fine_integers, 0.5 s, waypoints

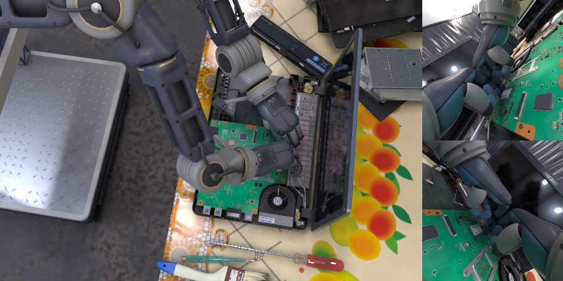R 871 -179 27, 37 17 -91, 83 38 41, 0, tips 17 37 68, 15 39 104, 5 37 62, -8 34 56. L 874 -159 29, 42 -44 -80, -54 59 -60, 0, tips 18 -37 67, 14 -41 104, 5 -37 62, -9 -34 56. Camera 790 -483 936, -8 33 -94, 99 16 -2
87075,-17948,2705,15517,24190,5187,0,1739,3666,6750,1481,3868,10403,510,3673,6234,-845,3376,5579,87436,-15871,2867,-10143,25787,-8624,0,1773,-3708,6748,1439,-4102,10414,527,-3660,6235,-873,-3387,5612

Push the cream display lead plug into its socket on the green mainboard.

86944,-18374,2705,15421,24265,5201,0,1738,3683,6738,1461,4029,10428,483,3637,6254,-861,3392,5577,87437,-15870,2467,-10154,25822,-8566,0,1837,-3815,6843,1439,-3765,10344,527,-3700,6233,-871,-3387,5602
